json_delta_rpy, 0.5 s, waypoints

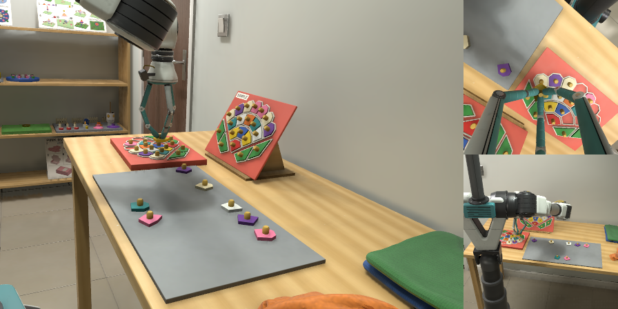R 511 -127 864, 0 0 -100, 11 99 0, 8, tips 0 -11 198, 9 5 199, -8 4 199. Base. Camera -68 -1098 1125, 63 73 -26, 76 -64 6

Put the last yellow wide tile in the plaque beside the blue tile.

{"arm": {"position": {"x": 35.5, "y": 67.4, "z": -1.2}, "rotation": {"roll": 0.3, "pitch": -0.4, "yaw": 37.6}, "grip": 0.00, "thumb": {"thumb_x": 0.0, "thumb_y": 8.4, "thumb_z": -3.0}, "index": {"index_x": -13.8, "index_y": -7.8, "index_z": -5.8}, "middle": {"middle_x": 12.9, "middle_y": -7.1, "middle_z": -5.4}}, "base": {"forward": 0.1, "left": 0.1, "turn_left": 0.0}}
